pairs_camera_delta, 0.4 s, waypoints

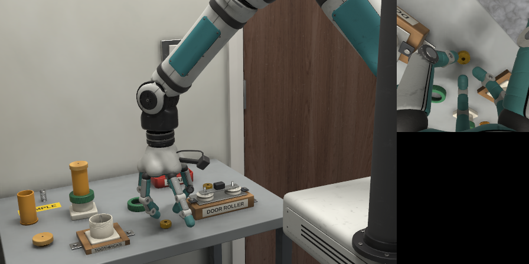R -74 168 1092, 4 96 27, -98 9 -18, 32, tips 0 -25 146, 113 -37 129, 14 20 146, -14 19 147, -108 -35 134. Base. Camera 499, -3 -96 -27

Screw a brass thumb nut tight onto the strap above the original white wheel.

position x=+2 y=+30 z=+7 rotation rx=-0.2 ry=-0.3 rz=-0.2 grip=-1 thumb thumb_x=+0 thumb_y=+0 thumb_z=+0 index index_x=+0 index_y=+0 index_z=+0 middle middle_x=+0 middle_y=+0 middle_z=+0 ring ring_x=+0 ring_y=+0 ring_z=+0 little little_x=-4 little_y=-1 little_z=-4 | base forward=+0 left=+0 turn_left=+0.0
